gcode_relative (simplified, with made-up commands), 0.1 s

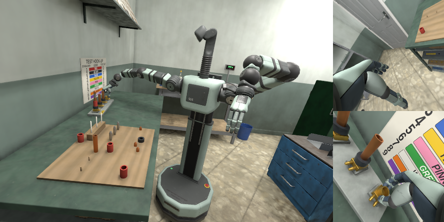R 192 -824 58, 2 1 -100, 72 -69 1, 23, tips 13 20 105, 20 56 106, 6 56 106, -9 36 47. L 504 266 242, 0 0 -100, -100 0 0, 81, tips 13 10 103, 18 -89 104, 3 -89 105, -11 -90 102. Base. Camera 1087 291 455, -83 -44 -34, -50 86 11

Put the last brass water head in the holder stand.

T1 G91 G1 X-0.4 Y-1.1 Z3.4 A0.0 B0.0 C0.0 S26.9
T1 M100 (thumb) 0.0 -2.2 0.0
T1 M100 (index) -0.2 2.1 0.0
T1 M100 (middle) 0.0 2.9 0.2
